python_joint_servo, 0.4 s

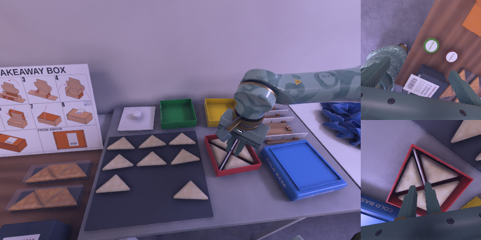R joints 107 68 -104 133 -125 99 -86, 388 -272 66, 0 0 -100, 86 52 0, 16. L joints 127 108 -98 138 148 -136 -8, 286 430 155, -1 -1 -100, 100 0 -1, 110. Torso joints 235. Base. Head -21 46. Camera 188 -27 470, 66 -25 -71, -35 -94 0
right.servo_j([1.873, 1.179, -1.810, 2.319, -2.184, 1.719, -1.500])
right.gripper.move(0.016)
left.servo_j([2.221, 1.890, -1.703, 2.404, 2.584, -2.365, -0.146])
left.gripper.move(0.110)
torso.move(0.235)
base.move(0.000, 0.000, 0.000)
head.move(-0.358, 0.795)

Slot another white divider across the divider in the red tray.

right.servo_j([1.882, 1.433, -1.785, 2.181, -2.180, 1.771, -1.485])
head.move(-0.355, 0.795)
